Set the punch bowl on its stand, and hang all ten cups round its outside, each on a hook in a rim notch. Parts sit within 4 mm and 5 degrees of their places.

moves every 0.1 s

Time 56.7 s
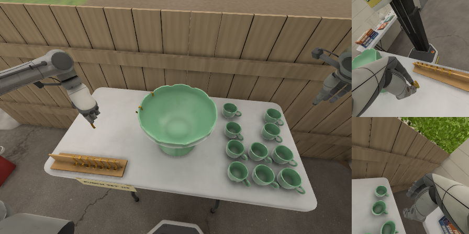C550 R623594348499600502585500552034t514525634i525576636m506576636r489577631e649534260 L413627355483598511427480565000t517461634i517437636m507452568r489453560e360563296 E507550

L529490525504475500500t501489496
L529490525504475500500t501489497
L528490526504475500500t501489497
L528490526504475500500t501489497
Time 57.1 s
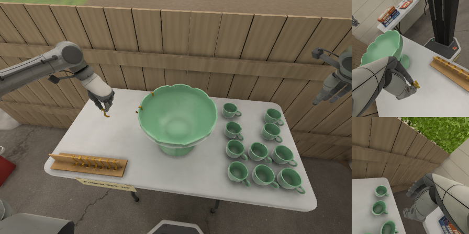C550 R623594348499600502585500552034t514525634i525576636m506576636r489577631e649534260 L423624365478597509410477536000t517461634i517438636m507452568r489453560e365565302 E507550

L527490525504474500500t501488496
L527490525504474499500t501488496
L527491525504475499500t501488496
L527491525504475499500t501488496
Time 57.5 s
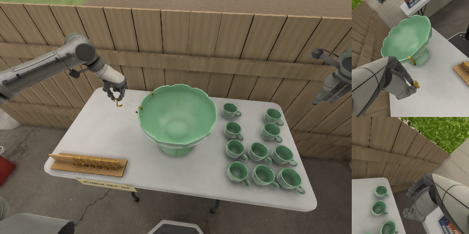C550 R623594348499600502585500552034t514525634i525576636m506576636r489577631e649534260 L435619376476597504403476499000t517461634i517438636m507452568r489453560e371568309 E507550

L527491524504475499500t501489496
L527490523504475498500t501489496
L526491522504474498500t501489496i502513495
L526491522505474498500t501489497
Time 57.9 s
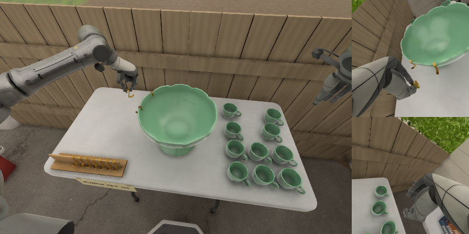C550 R623594348499600502585500552034t514525634i525576636m506576636r489577631e649534260 L449615388478598498412479457000t517461634i517438636m507452568r489453560e378570315 E507550

L526492521505474498500t501488497
L526492520504475498500t501488497i502512496
L527494519504475497500t501487496e525506517
L527494518504475497500e527508516
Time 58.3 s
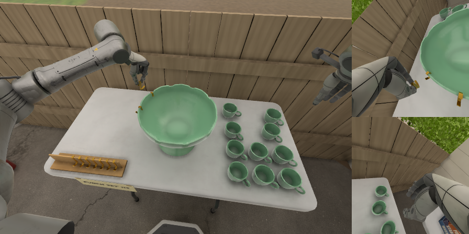C550 R623594348499600502585500552034t514525634i525576636m506576636r489577631e649534260 L461612397483598495434485426000t517461634i518438635m507452568r489453560e388573322 E507550

L527496515504475497500e530511516
L529497513505474497500
L530500510505474497500
L531502507504475497500
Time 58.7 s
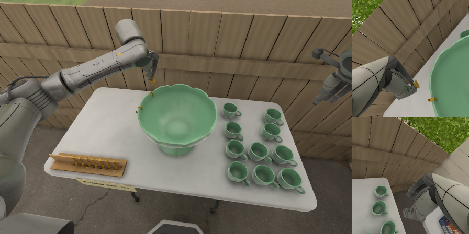C550 R623594348499600502585500552034t514525634i525576636m506576636r489577631e649534260 L473611403490599495466492406000t517461634i518438636m507452568r489453560e400578328 E507550

L532505504504475497500
L533507501505475496500
L531509498504477497500
L528509497503480497500
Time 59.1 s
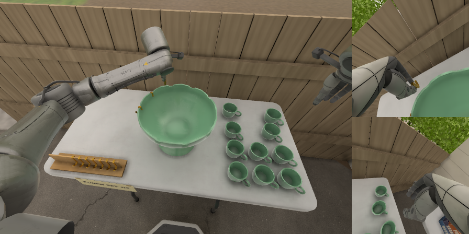C550 R623594348499600502585500552034t514525634i525576636m506576636r489577631e649534259 L488613404498600498502498400000t517461634i518438636m507452568r489453560e416584332 E507550

L520507497503485498500
L512504497502491499500
L505502498
L500500498501499500500
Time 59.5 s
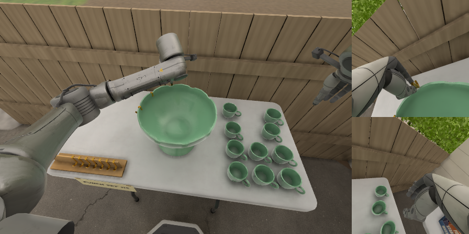C550 R623594348499600502585500552034t514525634i525576636m506576636r489577631e649534260 L494616403500600500517500401000t517461634i518438636m507452568r489453560e424587332 E507550

hold
hold
hold
hold
L498499499
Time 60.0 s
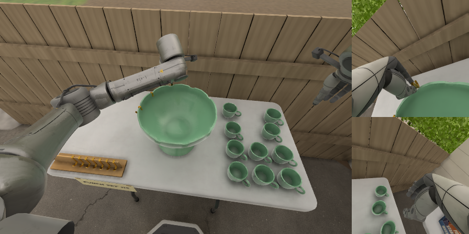C550 R623594348499600502585500552034t514525634i525576636m506576636r489577631e649534260 L494616403500600501517501402000t517461634i518438636m507452568r489453560e424587332 E507550

hold
hold
hold
L498502498499498500500
L497504497499497500500
